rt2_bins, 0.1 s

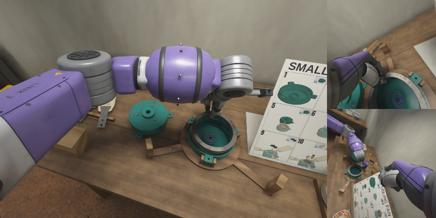R 461 -330 453, 0 1 -100, 61 79 1, 0, tips 33 78 94, 28 106 124, 6 40 64, -10 38 58. L 539 -30 83, -12 -2 -99, -96 -25 12, 5, tips 15 -35 124, 24 -54 125, 6 -55 125, -10 -43 56. Base. Head 17 49. Camera 169 23 488, 63 19 -75, 29 -96 0

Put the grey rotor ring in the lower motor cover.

0 128 128 128 128 128 128 255 128 128 128 128 128 128 128 128 128 128 128 128 128 128 126 128 128 128 255 128 128 128 128 128 128 128 128 128 128 128 128 128 128 128 128 128
